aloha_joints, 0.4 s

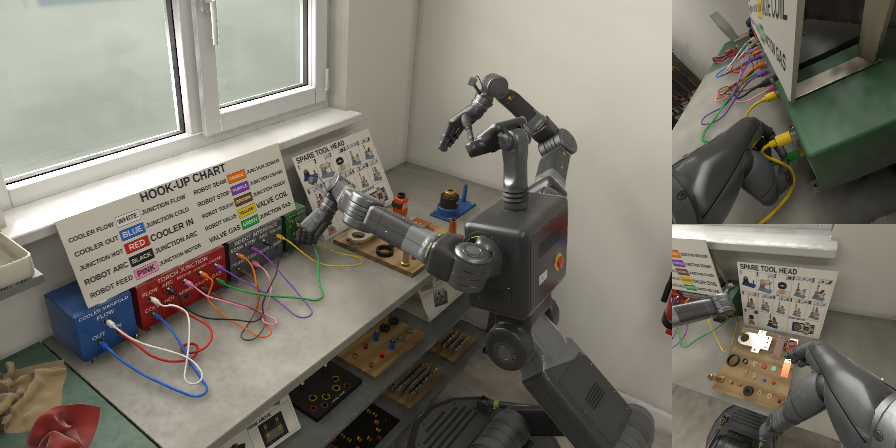R joints 144 71 -88 101 -58 95 -121, 396 -282 331, -27 55 -79, 94 -3 -34, 96, tips 15 -12 123, 21 106 124, 4 106 125, -13 107 122, -28 104 102. L joints 109 3 -116 50 -103 95 -36, 683 138 28, 28 2 -96, 5 -100 0, 0, tips 17 -38 107, 19 -54 109, 7 -45 63, -10 -43 56, -22 -42 51. Torso joints 168. Base. Camera -438 1335 974, 56 -68 -47, -76 -64 2
[1.898, 0.044, -2.018, 0.872, -1.792, 1.659, -0.627, 0.00, 0.017, -0.038, 0.107, 0.019, -0.054, 0.109, 0.007, -0.045, 0.063, -0.010, -0.043, 0.056, -0.022, -0.042, 0.051, 2.508, 1.247, -1.540, 1.760, -1.012, 1.664, -2.112, 1.00, 0.015, -0.012, 0.123, 0.021, 0.106, 0.124, 0.004, 0.106, 0.125, -0.013, 0.107, 0.122, -0.028, 0.104, 0.102, 0.168, 0.000, 0.000, 0.000]

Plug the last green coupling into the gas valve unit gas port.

[1.882, 0.014, -2.020, 0.789, -1.798, 1.644, -0.671, 0.00, 0.022, -0.064, 0.086, 0.026, -0.028, 0.086, 0.007, -0.045, 0.062, -0.010, -0.042, 0.056, -0.022, -0.042, 0.051, 2.506, 1.246, -1.541, 1.758, -1.013, 1.663, -2.114, 1.00, 0.015, -0.012, 0.123, 0.021, 0.106, 0.124, 0.004, 0.106, 0.125, -0.013, 0.107, 0.122, -0.028, 0.104, 0.102, 0.168, 0.000, 0.000, 0.000]
